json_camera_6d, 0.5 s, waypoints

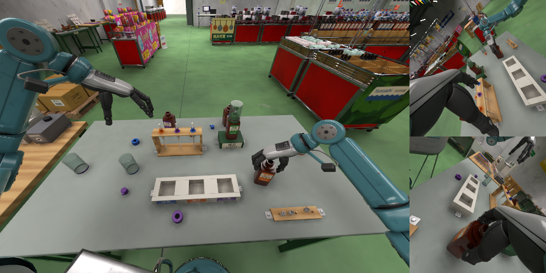R 236 120 521, 0 71 70, -97 -16 17, 61, tips 15 7 125, 24 84 126, 6 82 125. L -227 -59 416, 0 72 70, -92 27 -28, 96, tips 15 12 123, 24 -105 124, 6 -106 125. Base. Head 12 45. Camera 1341, 0 -71 -70
{"right": {"position": [0.236, 0.120, 0.521], "rotation": [-0.236, 0.683, -0.691, -0.972, -0.163, 0.171], "gripper": 0.061, "thumb": [0.015, 0.007, 0.125], "index": [0.024, 0.084, 0.126], "middle": [0.006, 0.082, 0.125]}, "left": {"position": [-0.227, -0.059, 0.416], "rotation": [0.390, 0.642, -0.660, -0.921, 0.273, -0.278], "gripper": 0.096, "thumb": [0.015, 0.012, 0.123], "index": [0.024, -0.105, 0.124], "middle": [0.006, -0.106, 0.125]}, "base": [0.000, 0.000, 0.000], "head": [0.210, 0.778]}

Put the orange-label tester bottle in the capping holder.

{"right": {"position": [0.236, 0.120, 0.521], "rotation": [-0.236, 0.683, -0.691, -0.972, -0.163, 0.171], "gripper": 0.053, "thumb": [0.015, 0.008, 0.125], "index": [0.024, 0.075, 0.126], "middle": [0.007, 0.078, 0.125]}, "left": {"position": [-0.227, -0.059, 0.416], "rotation": [0.390, 0.642, -0.660, -0.921, 0.274, -0.278], "gripper": 0.096, "thumb": [0.015, 0.012, 0.123], "index": [0.024, -0.105, 0.124], "middle": [0.006, -0.106, 0.125]}, "base": [0.000, 0.000, 0.000], "head": [0.210, 0.778]}
